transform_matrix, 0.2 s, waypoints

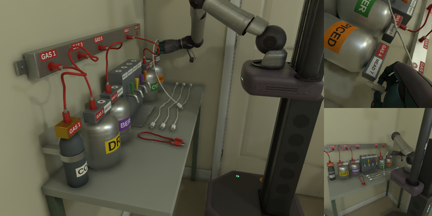R 620 -312 219, 87 -41 -27, 42 91 -1, 3, tips 17 33 106, 19 58 108, 6 46 62, -10 44 56, -22 42 51. Base. Camera 250 1084 508, 22 -88 -41, -97 -24 0
matrix: -0.242 0.425 0.872 0.620 0.108 0.905 -0.411 -0.312 -0.964 -0.005 -0.265 0.219; gripper: 0.003; thumb: 0.017 0.033 0.106; index: 0.019 0.058 0.108; middle: 0.006 0.046 0.062; ring: -0.010 0.044 0.056; little: -0.022 0.042 0.051
base: 0.000 0.000 0.000

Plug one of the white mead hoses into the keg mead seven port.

matrix: -0.234 0.424 0.875 0.619 0.111 0.905 -0.410 -0.315 -0.966 0.001 -0.259 0.212; gripper: 0.000; thumb: 0.019 0.046 0.100; index: 0.021 0.045 0.100; middle: 0.006 0.046 0.063; little: -0.021 0.042 0.051
